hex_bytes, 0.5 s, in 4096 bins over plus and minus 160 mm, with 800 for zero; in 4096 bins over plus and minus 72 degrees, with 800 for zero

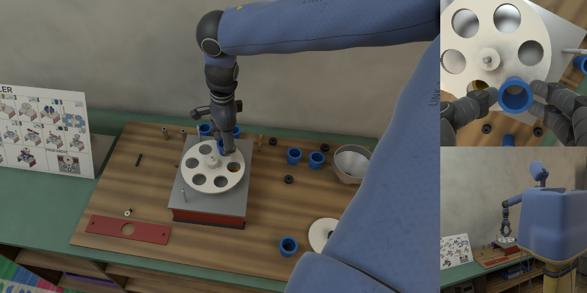R -17 720 569, 0 100 0, -22 0 98, 38, tips 0 -31 176, 15 30 178, -15 30 178. Camera 907, -3 79 61, 100 4 0

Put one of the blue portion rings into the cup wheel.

7F67FC8FA800800800D9D800800800800800800800800800
